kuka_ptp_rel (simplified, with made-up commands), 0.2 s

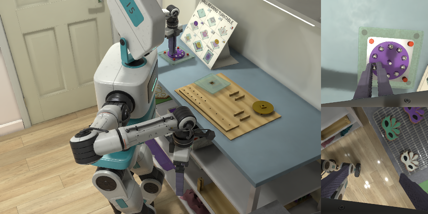R joints 6 110 11 119 116 -94 31, 323 -393 197, 0 0 -100, 0 -100 0, 128. L joints 97 124 -93 85 -95 93 -74, 111 715 48, 0 0 -100, 56 83 0, 11. Torso joints 360. Base. Camera 428 -1289 1194, -15 78 -61, 98 18 -2

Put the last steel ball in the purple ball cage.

R: PTP_REL {A1 0.06, A2 -0.05, A3 -0.05, A4 0.00, A5 -0.03, A6 -0.03, A7 -0.02}
L: PTP_REL {A1 0.09, A2 0.17, A3 -1.34, A4 -0.06, A5 0.05, A6 -1.29, A7 -0.12}
L: GRIP(0.5)
